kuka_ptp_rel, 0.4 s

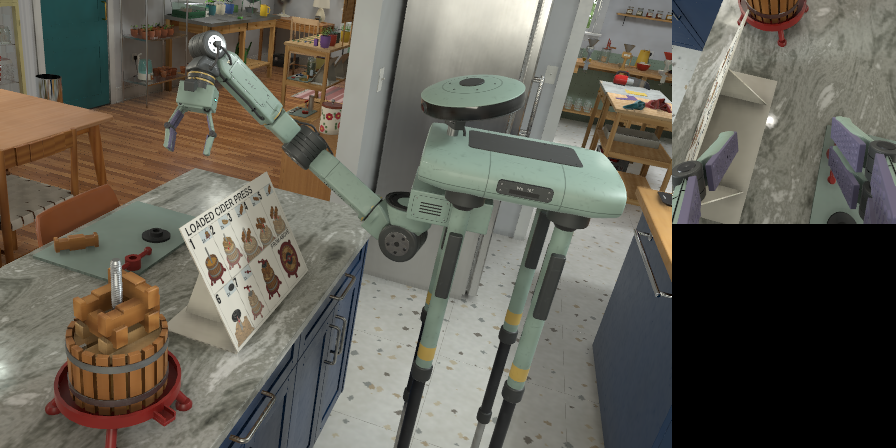R joints 12 118 -55 43 -66 114 -43, 750 223 363, -6 50 -86, 99 12 1, 77. Torso joints 619. Base. Camera 176 1446 808, 15 -90 -41, -97 -22 13

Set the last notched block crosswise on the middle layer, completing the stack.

PTP_REL {A1 7.42, A2 -6.74, A3 -1.42, A4 5.84, A5 -3.21, A6 -7.95, A7 3.63}
GRIP(38.0)
